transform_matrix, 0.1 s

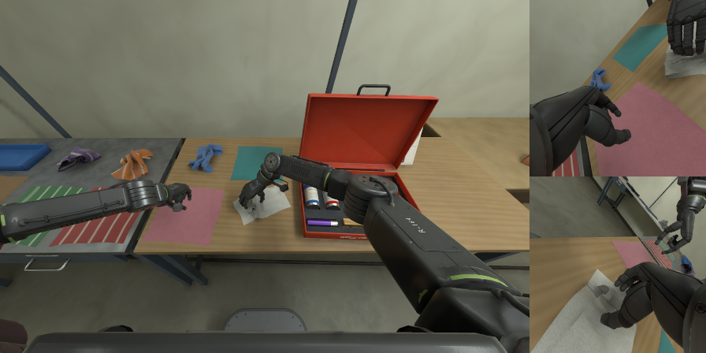R 510 45 46, -1 1 -100, -39 92 1, 50, tips 13 8 104, 18 71 105, 3 71 106, -11 71 102, -23 73 92. L 476 281 102, 0 0 -100, -99 16 0, 15, tips 13 -20 105, 12 -59 106, 5 -37 62, -8 -34 56, -18 -33 50. Base. Head 0 49. Camera 132 2 641, 66 0 -75, 0 -100 0
right matrix: -0.922 -0.387 -0.008 0.510 -0.388 0.922 0.006 0.045 0.005 0.009 -1.000 0.046; gripper: 0.050; thumb: 0.013 0.008 0.104; index: 0.018 0.071 0.105; middle: 0.003 0.071 0.106; ring: -0.011 0.071 0.102; little: -0.023 0.073 0.092
left matrix: -0.162 -0.987 -0.002 0.476 -0.987 0.162 -0.004 0.281 0.004 0.002 -1.000 0.102; gripper: 0.015; thumb: 0.013 -0.020 0.105; index: 0.012 -0.059 0.106; middle: 0.005 -0.037 0.062; ring: -0.008 -0.034 0.056; little: -0.018 -0.033 0.050
base: 0.000 0.000 0.000
head: 0.002 0.851

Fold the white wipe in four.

right matrix: -0.959 -0.283 -0.009 0.513 -0.283 0.959 0.006 0.040 0.007 0.008 -1.000 0.055; index: 0.018 0.071 0.106
left matrix: -0.162 -0.987 -0.002 0.476 -0.987 0.162 -0.003 0.281 0.004 0.002 -1.000 0.102; index: 0.012 -0.059 0.105; little: -0.018 -0.033 0.049
head: 0.004 0.850
